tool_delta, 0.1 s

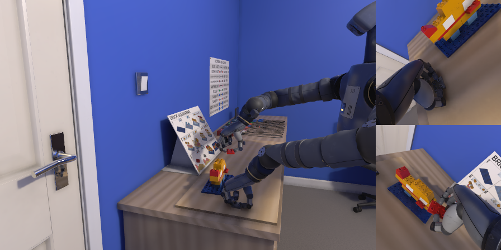R 171 318 1057, 1 100 -8, -100 1 5, 17, tips 17 24 108, 17 65 109, 6 45 62, -10 43 56, -22 42 51. L 158 434 815, 0 100 0, 89 0 -46, 17, tips 16 -24 107, 17 -65 108, 6 -45 63, -10 -43 56, -22 -42 51. Base. Camera 440, 0 18 98, 100 1 0

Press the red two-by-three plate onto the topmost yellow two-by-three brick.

R542534497496500527485t500506496i502488494m500500500r500500500l501500501 L499499502500500500485t499492495i502512495m500500501r500501500l501501501 B500500500
